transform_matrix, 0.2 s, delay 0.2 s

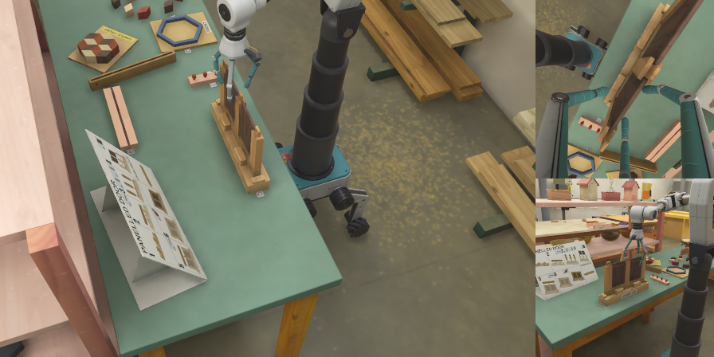R 374 74 205, 0 -2 -100, 100 1 0, 74, tips 0 -41 200, 39 22 199, -39 23 200. Base. Camera 785 1196 1374, -26 -53 -80, -93 37 6
matrix: -0.005 1.000 0.001 0.374 1.000 0.005 -0.016 0.074 -0.016 0.001 -1.000 0.205; gripper: 0.074; thumb: 0.000 -0.041 0.200; index: 0.039 0.022 0.199; middle: -0.039 0.023 0.200
base: 0.000 0.000 0.000

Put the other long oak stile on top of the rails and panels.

matrix: -0.005 1.000 0.001 0.374 1.000 0.005 -0.016 0.074 -0.016 0.001 -1.000 0.210; gripper: 0.076; thumb: 0.000 -0.045 0.200; index: 0.038 0.022 0.199
